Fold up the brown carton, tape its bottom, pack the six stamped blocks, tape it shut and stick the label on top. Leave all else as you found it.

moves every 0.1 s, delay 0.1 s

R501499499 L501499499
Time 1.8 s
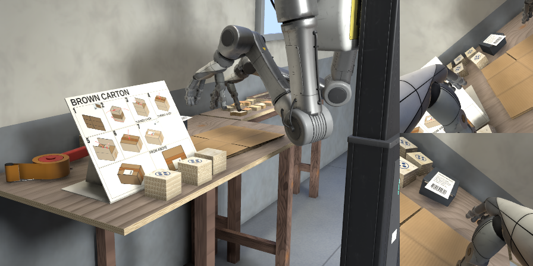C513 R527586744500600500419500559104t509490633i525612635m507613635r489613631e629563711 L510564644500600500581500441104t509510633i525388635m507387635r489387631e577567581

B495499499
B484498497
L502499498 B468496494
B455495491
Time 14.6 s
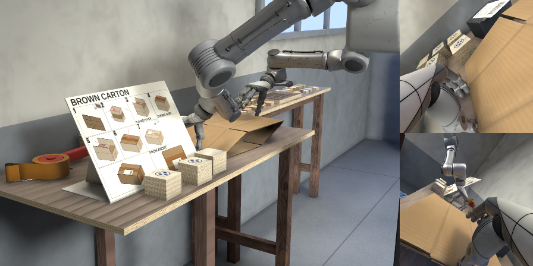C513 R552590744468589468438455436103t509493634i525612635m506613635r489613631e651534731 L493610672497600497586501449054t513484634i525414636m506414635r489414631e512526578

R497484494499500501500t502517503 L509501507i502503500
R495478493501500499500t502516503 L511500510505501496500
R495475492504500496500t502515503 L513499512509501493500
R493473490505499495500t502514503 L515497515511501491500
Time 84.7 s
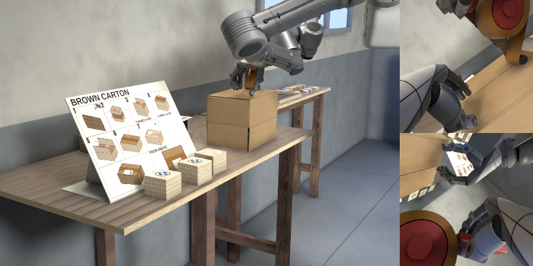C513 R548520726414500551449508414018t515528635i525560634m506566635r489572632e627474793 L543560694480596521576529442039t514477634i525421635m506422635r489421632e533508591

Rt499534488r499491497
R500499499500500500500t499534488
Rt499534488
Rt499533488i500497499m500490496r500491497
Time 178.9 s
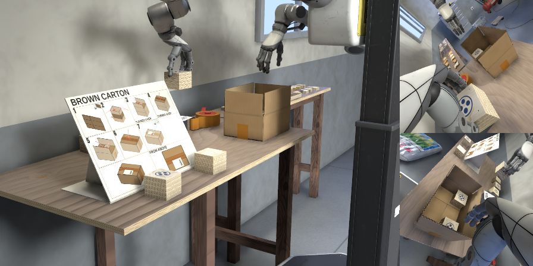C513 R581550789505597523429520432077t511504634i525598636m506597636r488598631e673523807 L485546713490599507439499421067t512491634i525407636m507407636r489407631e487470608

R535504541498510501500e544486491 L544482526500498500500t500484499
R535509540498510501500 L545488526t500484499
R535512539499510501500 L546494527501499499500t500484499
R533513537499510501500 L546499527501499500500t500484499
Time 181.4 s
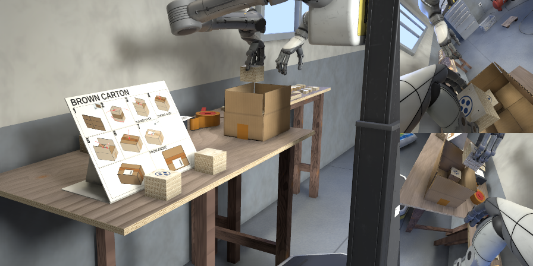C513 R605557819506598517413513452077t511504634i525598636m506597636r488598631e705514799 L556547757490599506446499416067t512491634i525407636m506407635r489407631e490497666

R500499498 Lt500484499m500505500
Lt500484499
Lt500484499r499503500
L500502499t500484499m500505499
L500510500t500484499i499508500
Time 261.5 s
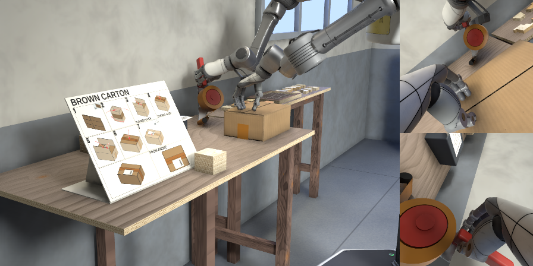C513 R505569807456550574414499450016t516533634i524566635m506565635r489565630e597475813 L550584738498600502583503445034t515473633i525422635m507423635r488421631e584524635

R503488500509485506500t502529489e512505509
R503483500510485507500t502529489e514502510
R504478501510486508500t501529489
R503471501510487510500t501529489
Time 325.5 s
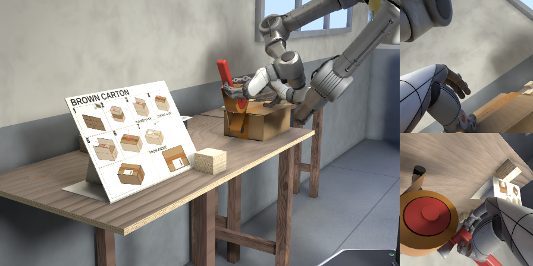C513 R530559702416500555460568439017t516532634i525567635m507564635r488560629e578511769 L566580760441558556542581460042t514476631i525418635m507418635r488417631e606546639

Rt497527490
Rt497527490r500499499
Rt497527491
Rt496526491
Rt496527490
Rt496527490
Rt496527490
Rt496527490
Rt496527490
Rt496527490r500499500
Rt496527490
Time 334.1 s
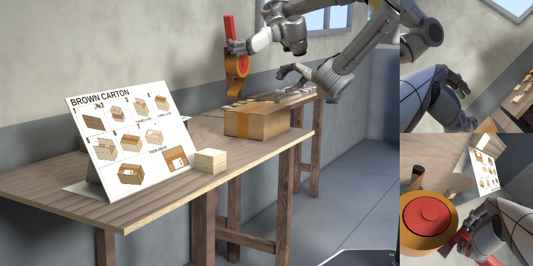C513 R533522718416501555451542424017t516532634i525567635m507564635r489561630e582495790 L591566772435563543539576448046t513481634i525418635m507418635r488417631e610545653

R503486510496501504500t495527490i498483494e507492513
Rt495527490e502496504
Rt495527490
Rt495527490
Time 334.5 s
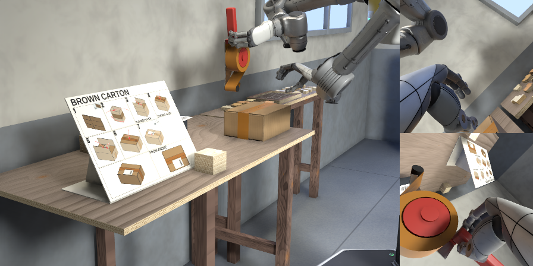C513 R534517722416501555449535422017t516532634i525567635m507564635r489561630e585492797 L591566772435563543539576448046t513481634i525418635m507418635r488417631e610545652

R502498499t495527490
R502500505500500501500t495527490 L498500495e500503495
R502503515t495527490r500499500 L493502487502500499500e502508484
R502506528t495527490 L485504475503501498500e498509470
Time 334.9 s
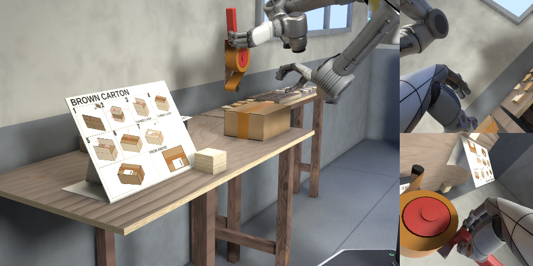C513 R534518724417500555448534422017t516532634i525567635m507564635r489561630e586492797 L590567770436563543540576448046t513481634i525418635m507418635r488417631e610545652

R503509540499499501500t495527490 L479506464505501498500e489504459
R505511548t495527490r500498499 L474508457506501497500e482499454
R508512551499500501500t495527490 L472509455506502497500e481495453
R514510550498500502500t495527490 L471508455505501496500e482492454
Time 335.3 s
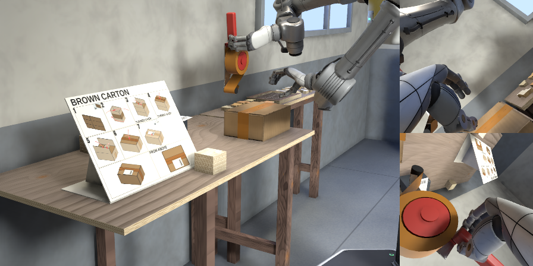C513 R535522742416500554448532421017t516532634i525567635m507564635r489561630e598488812 L580570755439563548542577453046t513480634i525418635m507418635r488417631e607547636

R522508546497500502500t495527490 L470507457504500495500
R529506543497500502500t495527490 L469505461500500493500
R533505541497500503500t495527490e545478523 L469504468495499491500e484485471
R535504541497501503500t495527490e544475519 L471502477492497489500e483484483
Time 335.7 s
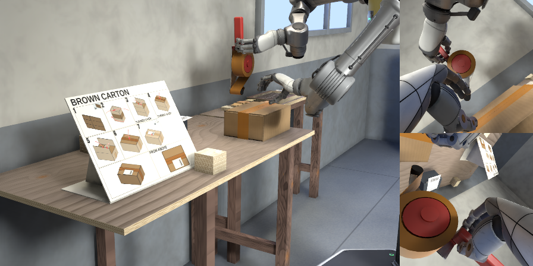C513 R544526761416500554448526419017t516532634i525567635m507564635r489561630e618480826 L567573738445567550549574454046t513480634i525418635m507418635r488417631e601544617

R535504541496501503500t495527490e543474516 L476502487490496487500e484484495
R535504541496500503500t495527490e541473512 L481502494489496486500e483484504
R535504541497500503500t495527490e538471508 L486501499489496487500
R535504540497501503500t495527490e533473505 L489501502488497487500e478478516
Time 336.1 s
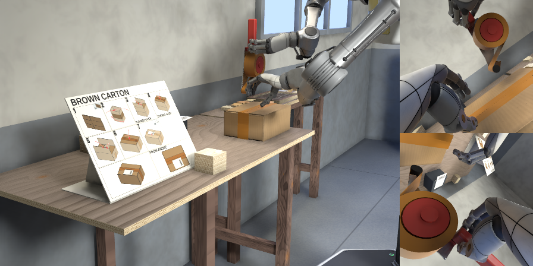C513 R559529779416500554447519417017t516532634i525567635m507564635r489561630e637469833 L558575733458583537564556448046t513480634i525418635m507418635r488417631e594537613

R535504540496501503500t495527490 L491501504488497486500e476473521
R536506539495501503500t495527490 L491502505489496486500e479473523
R536508537495501504500t495527490 L492503507489496487500
R538512534494501505500t495527490 L492503507489496487500
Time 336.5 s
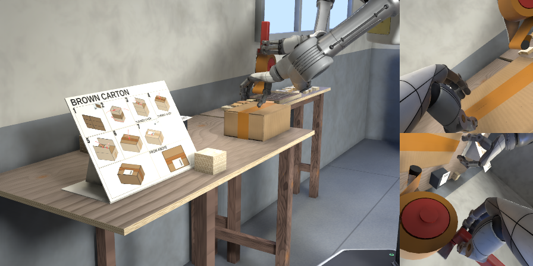C513 R573532796416501554446511416017t516532634i525566635m507564635r489561630e650457835 L554577735475594521576533444046t513480634i525418635m507418635r488417631e585527620

R540517530492501506500t495527490i498484494 L493504507489496486500
R540521525490501507500t495528490 L494507506490497487500
R539523521488501509500t495528490 L494511505491497490500
R535524519487501510500t495528490 L496512503494498493500
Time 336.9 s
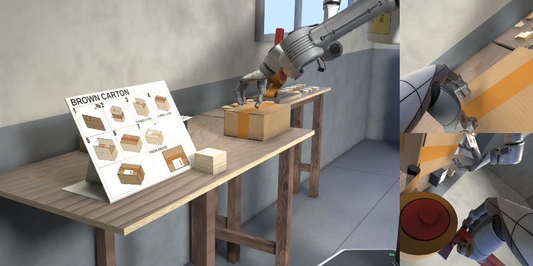C513 R590540809416501554446495416017t515532634i525566635m507564635r489562630e654458835 L551581737494600506583508444046t513480634i525418635m507418635r488417631e580520630

R529523516486501511500t495528490 L499511500
R523522513485501511500t495528490i498485494 L501507499499500499500
R520521511485501511500t495528490 L501503498
R516521511485501511500t495528490
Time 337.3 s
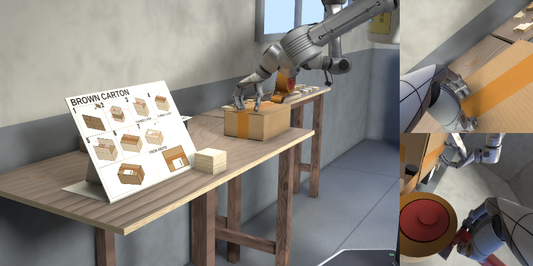C513 R601550816415500553449469420017t515532634i526565635m507564634r489562630e654473836 L551584738499600501584501445046t514480634i525418635m507418635r488417631e580519635

R513522511484502511500t495528490i497486495m499491496e507538497 Lt500501500
R511522510484502511500t495529489i497487495e511539495 Le500499502
R510522509484502511500t495529489e516538494 Lt500501500
R508522508484501511500t495529490i498486495e523539492
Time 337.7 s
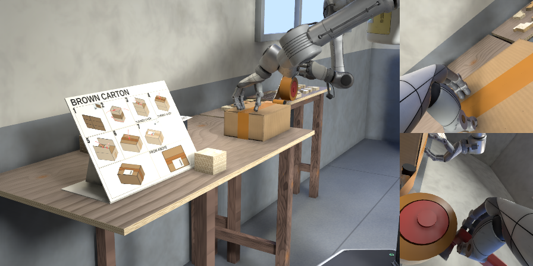C513 R607559822416500554455445430017t515532634i525565635m506564634r489562630e656488835 L550584738499600501584501445046t514480634i525418635m507418635r488417631e580518635

R506523507485501511500t495529490e528538490 Lt500501500m499499500
R505523506485501511500t495529489e528539487
R505524505484501510500t495530489i497488495e525540484
R504525504484501510500t495530489e522541481
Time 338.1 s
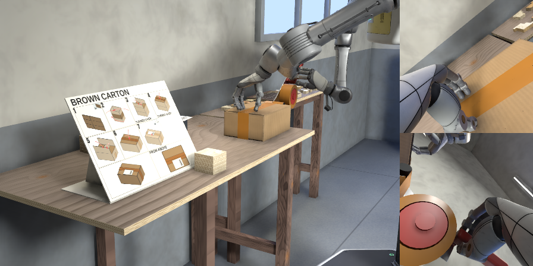C513 R609570825415499553465424445017t515531635i526564634m506563634r489562630e667504831 L550584738499600501583501445046t514480634i525418635m506418635r488417631e580518635

R502525502484502510500t496530489e518540479
R501526500484502510500t496530489e515541476 Lt500502501
R501526500484501511500t496531489i499490497e511541474
R501523500486501510500t496531489e507536475 Lm501500500
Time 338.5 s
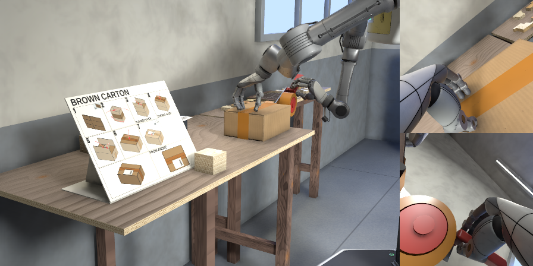C513 R610581826416500554477410464016t515530635i525563634m506563634r489564630e675520823 L550584738499600501583501445046t514480634i525418635m506418635r488417631e580518635

R501517499489501507500t496531489e504526480
R501510498492501504500t496530489i498491497r500495498
Rt496531489
Rt496531489 Lt500503500
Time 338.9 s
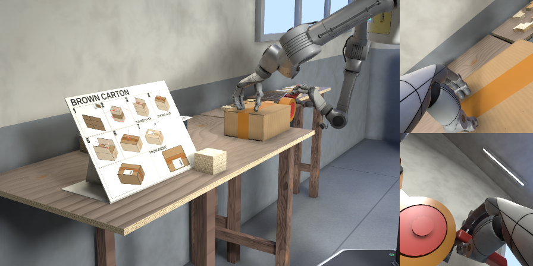C513 R610588827416500554485404477017t515530635i525562634m506563634r489564630e677532814 L550584738499600501583501445046t514480634i525418635m507418635r488417631e580518635

Rt496531488i499491496
R500498499499500501500t496531489m500492497
Rt496531489
Rt496531489i498492497
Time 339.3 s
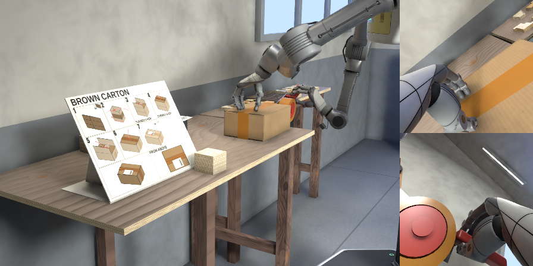C513 R610588827416500554486404478016t515530635i526562634m507563634r489564630e677532814 L550584738499600501584501445046t514480634i525418635m507418635r488417631e580518635

R500501499498500501500t496532488 L501503498
R499505498496500502500t496532488 L501504498
R497511496494500504500t496531489e502518484 L501505498
R495516494492500506500t496531489e502526476
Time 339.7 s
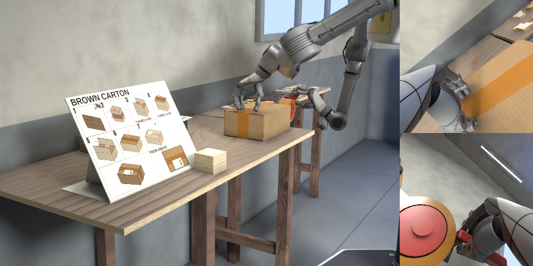C513 R609590826416500554487403481017t515530635i525562634m507563635r489564630e677533813 L550584738499600501584501445046t514480634i525418635m507418635r488417631e580518635

R494519493491501506500t496531489e499528472 Lt499503501m499500500
R493518494492501505500t496532488e497525473
R495514493493500504500t496532488e497519478
R496507493t496532488e499512487
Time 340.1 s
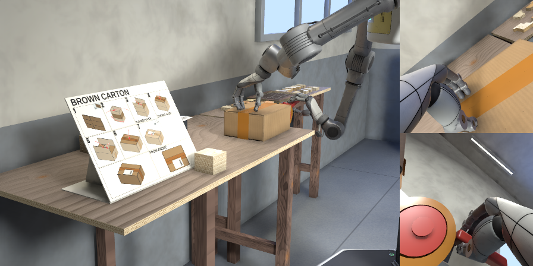C513 R606598824416500555495400491017t515530635i525562634m507563635r489564630e677544802 L550584738500600501583501445046t513480634i525418635m506418635r488417631e580518635

R496502493498500501500t496532488e500506493
R497499495t496532488e501504496
R497498494t497532488i499492497e501502498
Rt497532488
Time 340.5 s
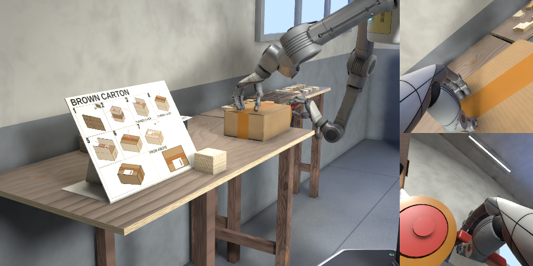C513 R606600823416500555496400494017t515530635i525562634m507563635r488564630e677547798 L550584738500600500583501445047t513481634i525418635m506418635r488417631e580517636

Rt497532488
Rt497532488
Rt497532488i499493497
R499497496t497532488r500494497
R499495496t497532489i499493498
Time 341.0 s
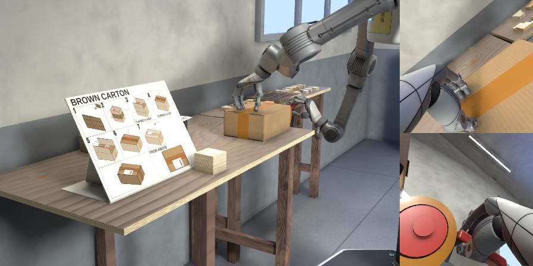C513 R605600822416500555496400494017t515530635i525562634m507563635r488564630e678547798 L550584738500600500583500445047t513481634i525418635m506418635r488417631e579517635

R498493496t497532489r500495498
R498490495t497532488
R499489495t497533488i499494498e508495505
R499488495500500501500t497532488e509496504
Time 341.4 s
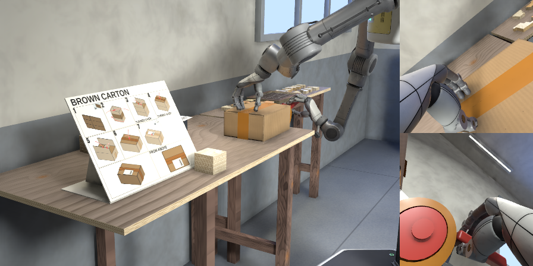C513 R605598822416500555496400494017t515529635i525561634m507563634r488564630e679546800 L550584738500600500583501445047t513481634i525418635m506418635r488417631e579517635

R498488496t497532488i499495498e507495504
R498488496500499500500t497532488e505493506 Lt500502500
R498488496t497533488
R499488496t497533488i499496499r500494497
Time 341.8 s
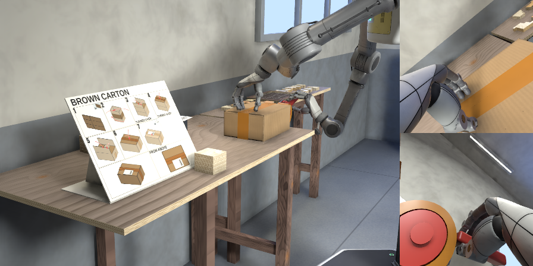C513 R605594822417500555495400493017t515528635i525561633m507563634r488565630e682543802 L550584738500600500583500445047t513481634i525418635m506418635r488417631e579517635

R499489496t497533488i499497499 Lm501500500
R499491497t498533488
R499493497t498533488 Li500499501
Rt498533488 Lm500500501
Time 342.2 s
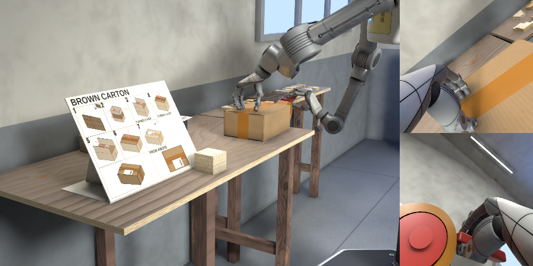C513 R605591822417501555494400492017t515528635i525560634m507563635r488566630e684540805 L550584738499600501583501445047t513481634i525418635m507418635r488417631e580517635

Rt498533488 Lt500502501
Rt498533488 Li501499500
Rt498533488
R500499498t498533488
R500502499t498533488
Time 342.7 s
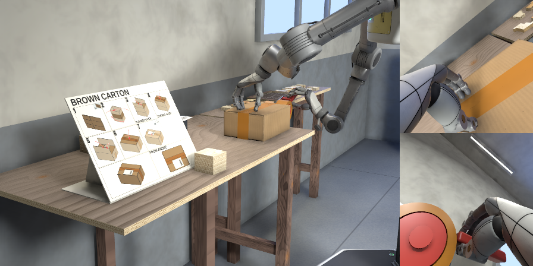C513 R605590822417500555494400492017t515528635i525560634m507563635r488566630e684540805 L550584738499600501583501445047t513481634i525418636m507418636r488417631e580518635

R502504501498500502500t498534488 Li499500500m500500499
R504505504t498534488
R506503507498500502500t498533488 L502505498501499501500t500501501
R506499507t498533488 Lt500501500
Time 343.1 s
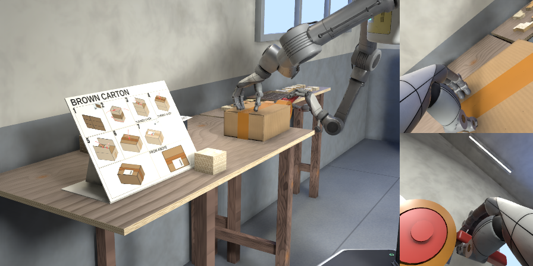C513 R606592823416500555496400493017t515530635i525562634m507563635r488565630e683542803 L550584738499600501583501445047t513481634i525418636m507418635r488417631e580517635

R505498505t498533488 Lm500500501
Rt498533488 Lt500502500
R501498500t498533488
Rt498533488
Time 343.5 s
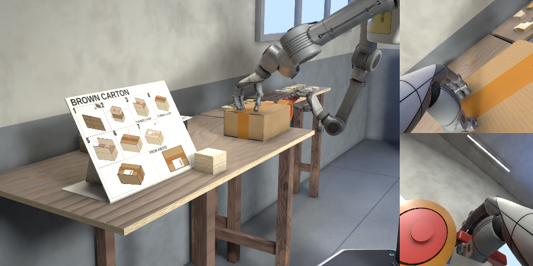C513 R608593826416500555496400494017t515530635i525562634m507563635r488565630e684542803 L550584738499600501584501445046t513481634i524418636m507418635r488417631e580518635

Rt498533488
R500499499499500501500t498533488 Lm500499500
R500501497497500502500t498533488
R499503495495500503500t498533488e494504497
R499503493495500503500t498533488e485503502
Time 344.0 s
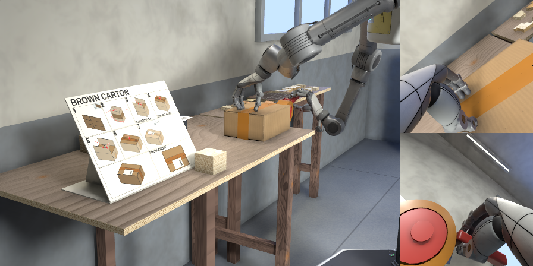C513 R607593825416500555497400495017t515530635i525562634m507563635r488565630e683542803 L550584738499600501584501445047t513481634i524418636m507418635r488417631e580518635

R498502493496500503500t499533488e484501503
R497501493t499533488e491502500 Li501500500
R497500493t499533488i499496499e499503497 Lm499500500
R497498494t499533488e502503496 L502505499
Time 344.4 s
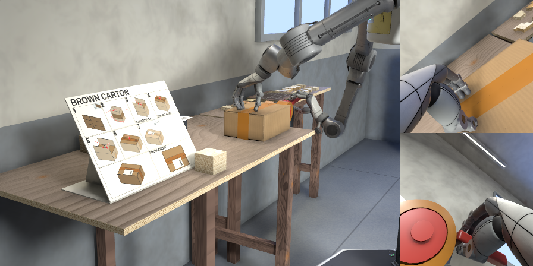C513 R606595823416500555500400500017t515530635i525562634m507563635r488565630e679543803 L550584738499600501584501445047t513481634i525418636m507418635r488417631e580518635

Rt499533488e502502497
Rt499533487
Rt499533487 Lm501500500
Rt499533487
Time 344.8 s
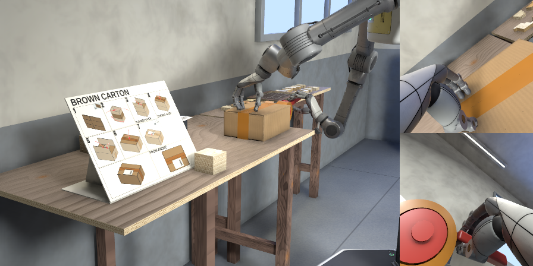C513 R606595822416500555500400500017t515530635i524562634m507563635r488565630e680544802 L550584738499600501584501445047t513481634i525418636m506418635r488417631e580518635

Rt498532488
R500498498t498532488 Li499500500
R502498501t498532488
R504495503t498532488e507498501
R505490504t499533488e511495503
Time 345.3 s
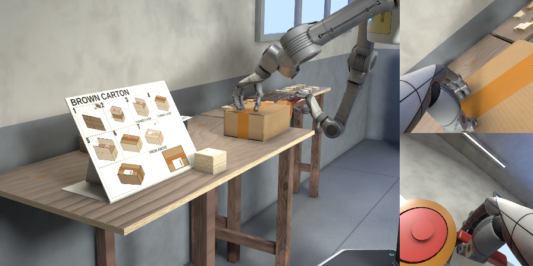C513 R606594822416500555500400500017t515530634i524562634m507564635r488565630e680544802 L550584738499600501584501445047t513481634i525418635m507418635r488417631e580518635

R503489501t499533488e510494503
R499491497499500501500t499532488r501493497e506497501
R497495494t499533488e504501499
R496497494t499533488e503503497
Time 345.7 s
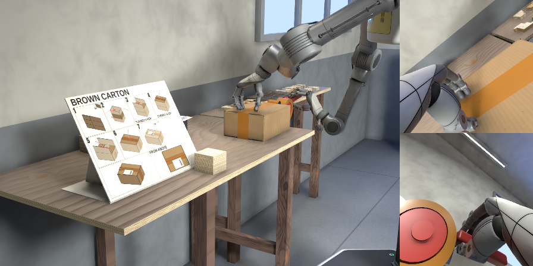C513 R606591822416500555500400501017t515530634i524562634m507564635r489565630e684542803 L550584738499600501584501445047t513481634i524418635m507418635r488417631e580518635

R498498496t499533488m499491496e502502497
Rt499533488e500501498 Li501501499
Rt499532488r500494497
Rt499533488
Rt499533488 Li500499500m499500500
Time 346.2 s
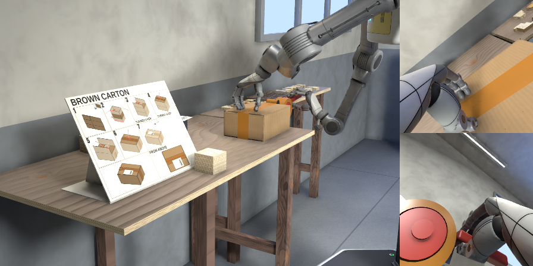C513 R606591821416500555501400501017t515530634i525562634m506564635r489565629e685542802 L550584738499600501584501445046t513481634i525419635m507418635r488417631e580518635

R501498501500500500500t499533488 Li500499501
R503496503501500499500t499532488
R504498505502500499500t499532488
R505502505502500499500t499532488r500494498 Lt500501500
R502504501t499532488 Li499500500m501500500
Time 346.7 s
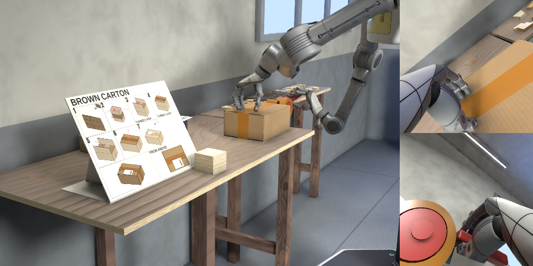C513 R606591823416500555499400499017t515530634i525563635m506564635r489566629e685541803 L550584738499600501584501445047t513481634i525418635m506418635r488417631e580518635

R499503496500500500500t499533488i500496499
R497502494t499533488
R497500494t499532488 Lt500500501
R498499495t499532488
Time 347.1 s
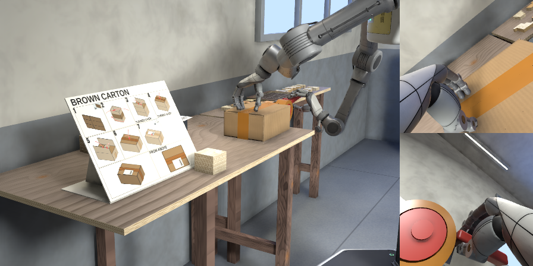C513 R606593822416500555498400497017t515530634i525563635m506564635r489566630e684543802 L550584738499600501584501445047t513481634i525418635m507418635r488417631e580518635

Rt499532488
Rt499532488
Rt499532488
Rt499532488
R500497498500500500500t499532488
